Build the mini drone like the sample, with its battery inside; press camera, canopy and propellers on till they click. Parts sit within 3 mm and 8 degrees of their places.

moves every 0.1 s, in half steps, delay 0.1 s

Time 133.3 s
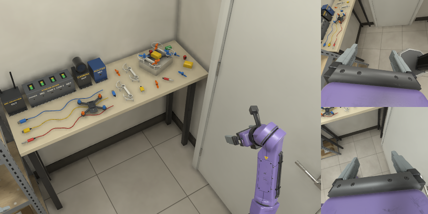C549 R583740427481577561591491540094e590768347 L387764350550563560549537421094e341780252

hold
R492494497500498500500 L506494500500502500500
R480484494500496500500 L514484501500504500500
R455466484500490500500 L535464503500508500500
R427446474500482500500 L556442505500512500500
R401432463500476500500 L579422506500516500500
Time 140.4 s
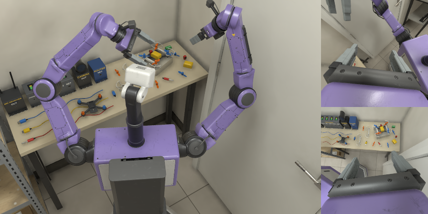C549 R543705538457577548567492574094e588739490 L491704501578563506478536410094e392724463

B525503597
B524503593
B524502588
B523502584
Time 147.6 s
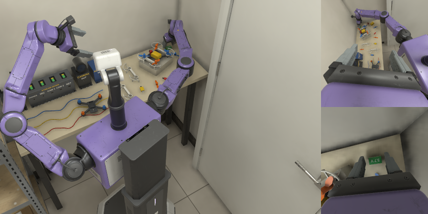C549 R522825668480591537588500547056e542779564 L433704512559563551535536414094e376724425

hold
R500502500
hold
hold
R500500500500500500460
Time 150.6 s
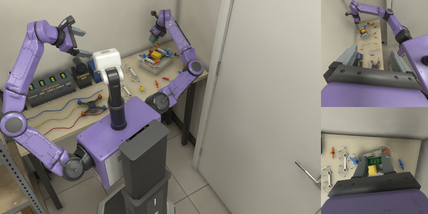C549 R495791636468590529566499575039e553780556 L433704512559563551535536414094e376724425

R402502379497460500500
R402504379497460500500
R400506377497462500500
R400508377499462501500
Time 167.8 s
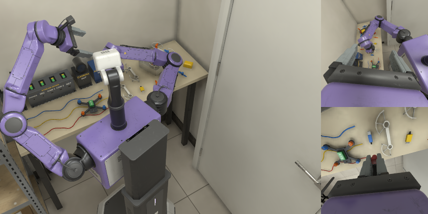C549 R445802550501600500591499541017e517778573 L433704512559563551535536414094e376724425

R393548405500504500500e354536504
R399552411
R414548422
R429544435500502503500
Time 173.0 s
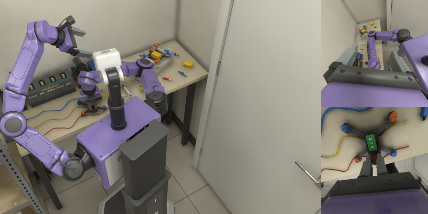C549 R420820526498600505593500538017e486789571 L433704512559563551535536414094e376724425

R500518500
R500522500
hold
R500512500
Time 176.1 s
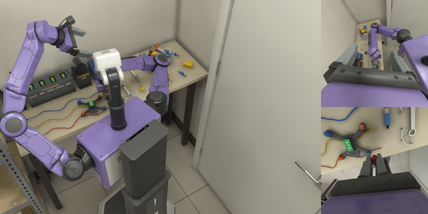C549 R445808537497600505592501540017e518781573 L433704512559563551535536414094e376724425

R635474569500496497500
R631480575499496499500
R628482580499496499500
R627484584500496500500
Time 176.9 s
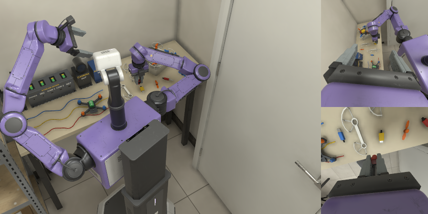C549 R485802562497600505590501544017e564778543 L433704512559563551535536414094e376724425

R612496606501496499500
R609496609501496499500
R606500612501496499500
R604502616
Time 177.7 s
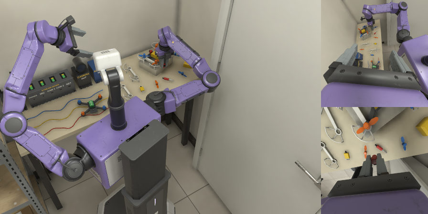C549 R518801596497600504588501547017e570773533 L433704512559563551535537414094e376724425

R591512625
R590514627501498499500
R587518627501496499500
R585522628
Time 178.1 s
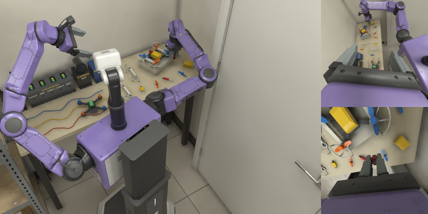C549 R532803616497600504587501549017e565772541 L433704512559563551535537414094e376724425

R583530625503496497500
R576544615
R565560597501498499500
R545574567
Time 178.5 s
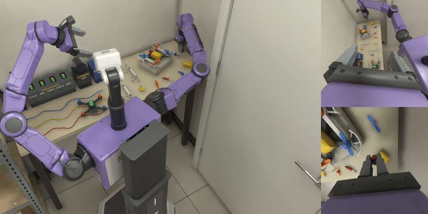C549 R545808635497600504586501550017e555777554 L433704512559563551535537414094e376724425

R524578538
R509566516
R501548504
R500526500
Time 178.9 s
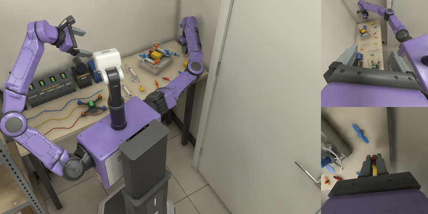C549 R549819641497600504586500551017e553779556 L433704512559563551535536414094e376724425

hold
hold
hold
hold
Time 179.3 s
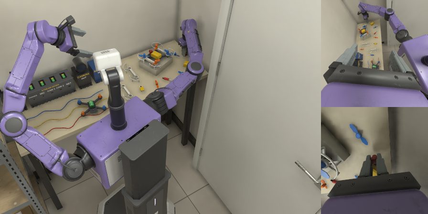C549 R549821641497600504586500551017e553779556 L433704512559563551535536414094e376724425

R500512500
R500526500
R500534500
R500532500
hold
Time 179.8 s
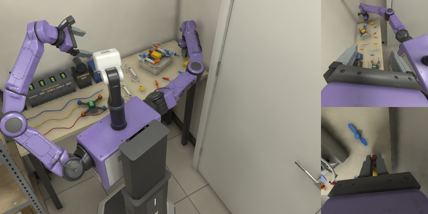C549 R549825641497600504586500551017e554779555 L433704512559563551535536414094e376724425

R500510500
hold
hold
hold
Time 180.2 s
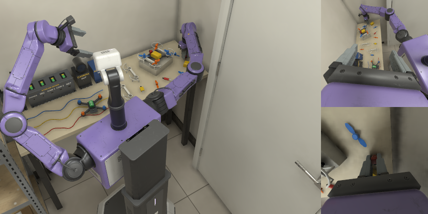C549 R549827641497600504586500551017e554779555 L433704512559563551535536414094e376724425

R500502500
R499506499
R499508499
R500510500
R500512500
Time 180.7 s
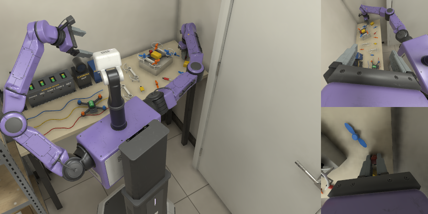C549 R549828641497600504586500551017e554779555 L433704512559563551535536414094e376724425

R500514500
R500500500
hold
hold
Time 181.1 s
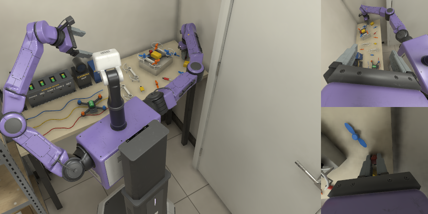C549 R549828641498600504586500551017e554779555 L433704512559563551535536414094e376724425

hold
hold
hold
R500500500500500500517
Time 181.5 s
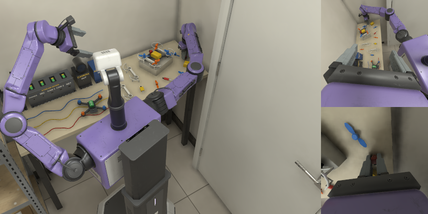C549 R549828641497600504586500551017e554779555 L433704512559563551535536414094e376724425

hold
hold
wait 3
R500500500500500500466
hold
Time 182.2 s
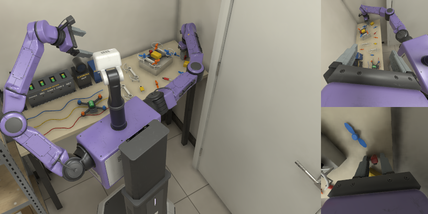C549 R549828641497600504586500551034e554779555 L433704512559563551535536414094e376724425

hold
hold
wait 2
R500484500
R500466500
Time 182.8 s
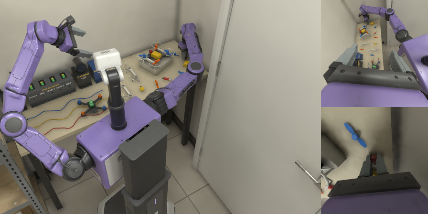C549 R549828641497600504586500551017e554779555 L433704512559563551535536414094e376724425

R500438500
R497416494
R487400477
R471396454
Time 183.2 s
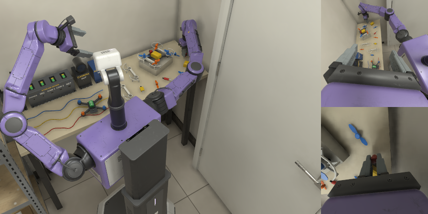C549 R549818641497600504586500551017e553779556 L433704512559563551535536414094e376724425

R449412424e546484455
R435436400500502500500
R424460382
R419476374499504501500
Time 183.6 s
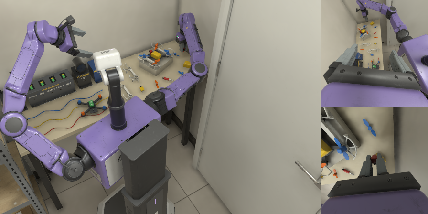C549 R541805630498600506586499550017e561776547 L433704512559563551535536414094e376724425

R416484373
R413488373496504501500e539494439
R412492375
R412494375496504501500
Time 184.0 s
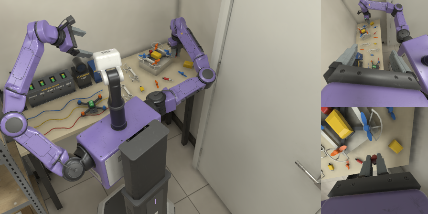C549 R528801611498600506587499549017e568775537 L433704512559563551535536414094e376724425

R409494377
R407496379
R403498380499502501500
R401500384499504501500
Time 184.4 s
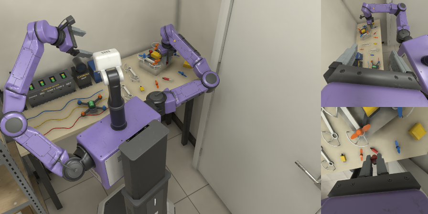C549 R514800592498600506588499547017e570777534 L433704512559563551535536414094e376724425

R397500385
R397502388497504500500
R394504391
R391506394497502500500
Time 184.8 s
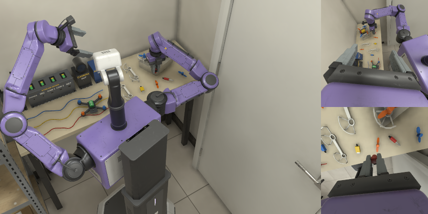C549 R498800574498600506589499545017e567780539 L433704512559563551535536414094e376724425

R388508396499504501500
R384510401
R381512406499504501500
R378514409
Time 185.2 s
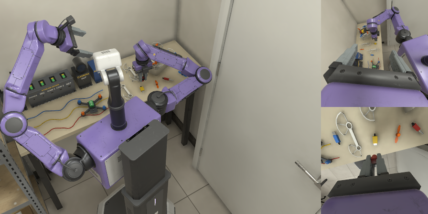C549 R481801559498600506590499544017e556779553 L433704512559563551535536414094e376724425

R375516414497504500500
R375520417
R371522423499504501500e340488577
R369524425497504503500
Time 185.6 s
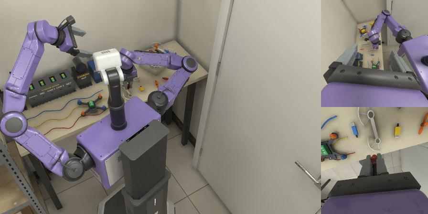C549 R461804546499600506591498542017e535775567 L433704512559563551535536414094e376724425

R367530430
R365534434497504503500
R371538440
R378540444499504501500
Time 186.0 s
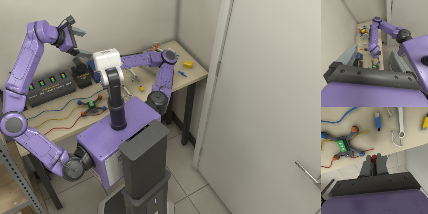C549 R441808535499600505592499540017e508775574 L433704512559563551535536414094e376724425

R394538453
R412534461
R436526472
R457520480
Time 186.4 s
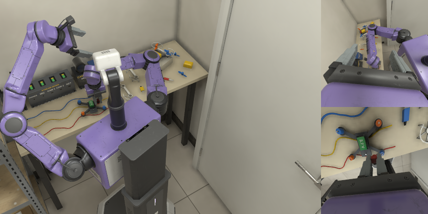C549 R424813528499600505592499539017e491777572 L433704512559563551535536414094e376724425

R476512489
R487506495
R496502498500502500500
hold
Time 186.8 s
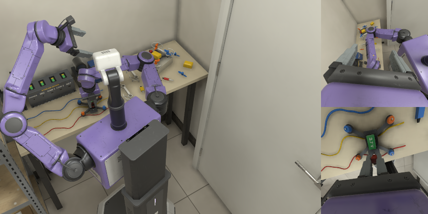C549 R420815527498600505592500539017e488778572 L433704512559563551535536414094e376724425

hold
hold
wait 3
R500506500
R500514500
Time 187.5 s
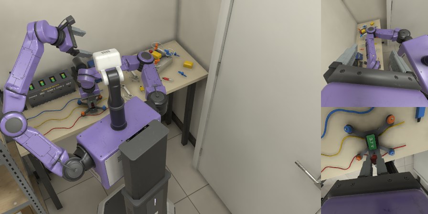C549 R420815526498600505592500538017e488778572 L433704512559563551535536414094e376724425

R501524499
R501528499
R501526499
R499520499
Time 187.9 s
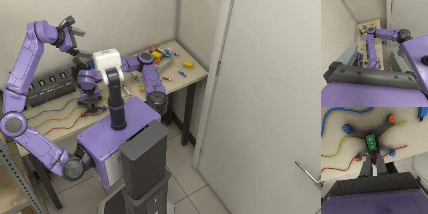C549 R420819526499600505592499538017e488780572 L433704512559563551535536414094e376724425

R499514499
R500512500
R500514500
R500516500
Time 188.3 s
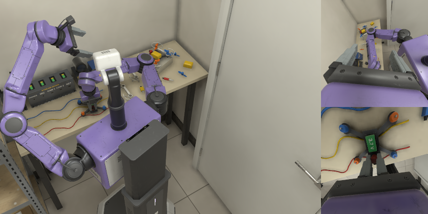C549 R420821526499600505592500538017e488781572 L433704512559563551535536414094e376724425

R500514500
R500510500
hold
hold
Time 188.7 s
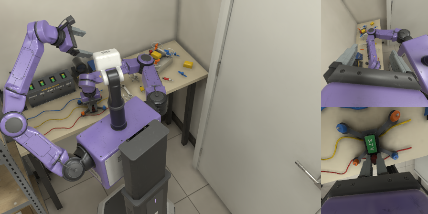C549 R420823526498600505592500538017e488782572 L433704512559563551535537414094e376724425

R500510500
R500514500
R500520500
R500524500
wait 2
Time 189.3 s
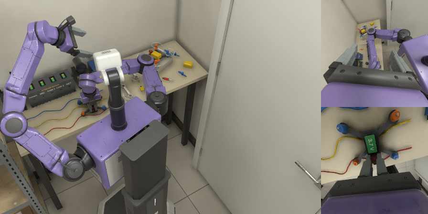C549 R420823526498600505593500538017e488782572 L433704511559563551535537414094e376724425

hold
R500510500
R500502500
R500498500
R500498500500500500515
hold
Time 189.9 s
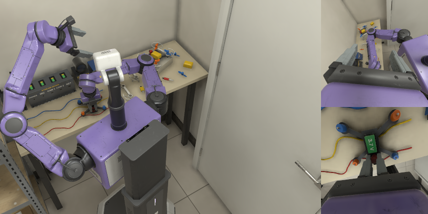C549 R420823526498600505593500538019e488782572 L433704512559563551535536414094e376724425

hold
hold
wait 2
R500490500e497500500
R500478500e497498500
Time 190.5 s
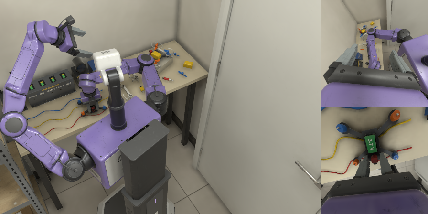C549 R420823526498600505593500538032e488782572 L433704512559563551535536414094e376724425

R500470503e500488500
R497470508e500486500
R491480522496500498500
R486490538493500498468
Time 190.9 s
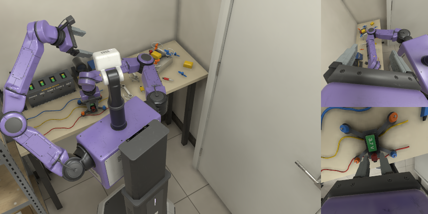C549 R420819527498600505592500538032e488780572 L433704512559563551535536414094e376724425

R480500549492500497500
R480508552492500497500
R486512538
R492514521
